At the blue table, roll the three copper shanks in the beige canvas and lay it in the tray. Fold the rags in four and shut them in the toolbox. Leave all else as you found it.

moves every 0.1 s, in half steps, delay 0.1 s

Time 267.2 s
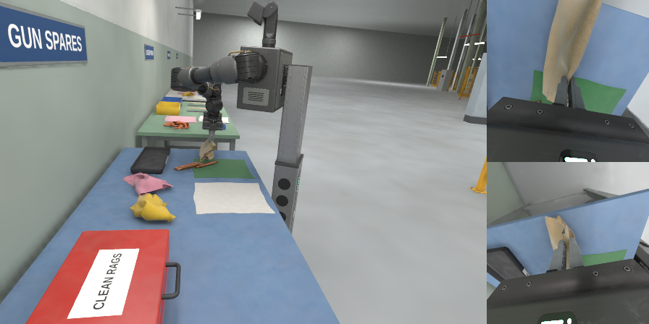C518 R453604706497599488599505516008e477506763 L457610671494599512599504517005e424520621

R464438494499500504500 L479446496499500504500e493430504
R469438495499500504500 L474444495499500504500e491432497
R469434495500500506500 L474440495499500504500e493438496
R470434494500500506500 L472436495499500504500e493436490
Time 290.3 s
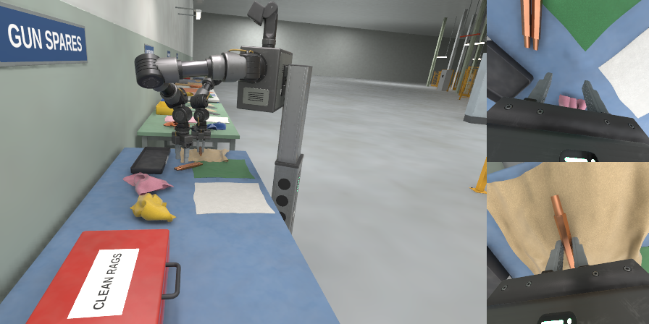C518 R442632680500600500599500517018e453523725 L433616586500600499570500428059e412514539

hold
hold
hold
R501502499
R501504499500498500500
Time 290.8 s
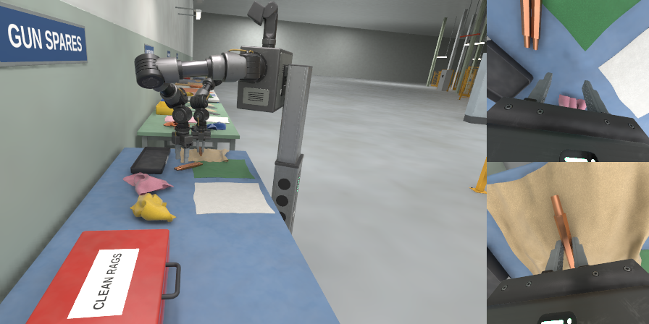C518 R442632680500600500598500518018e453523726 L433616586500600499570500428059e412514539

R504508498
R506512500
R506514500
R504512501500498500500
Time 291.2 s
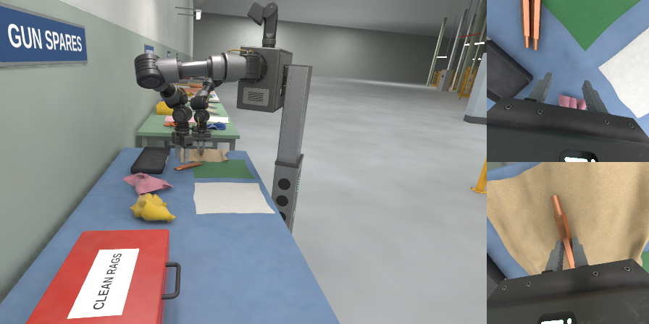C518 R443635680500600500598500518018e454525725 L433616586500600499570500428059e412514539

R503510500
R503506500
hold
hold
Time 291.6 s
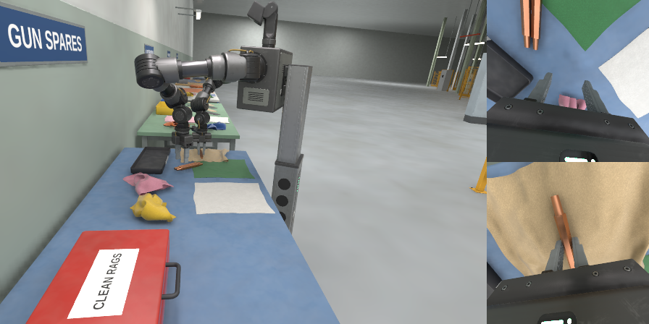C518 R444636680500600500598500519018e454526725 L433616586500600499570500428059e412514539

R500500500500500500510
hold
hold
hold
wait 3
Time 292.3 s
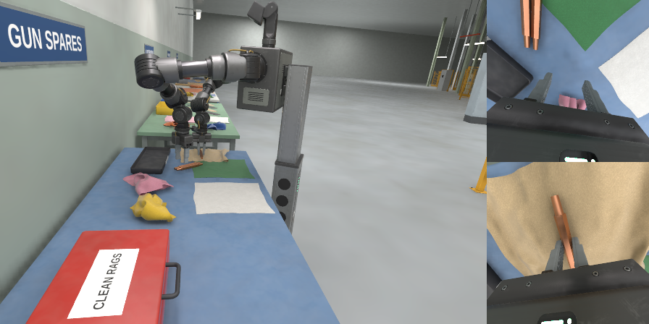C518 R444636680500600500598500519028e454527725 L433616586500600499570500428059e412514539

hold
hold
hold
R503488500 L500502517e492496523
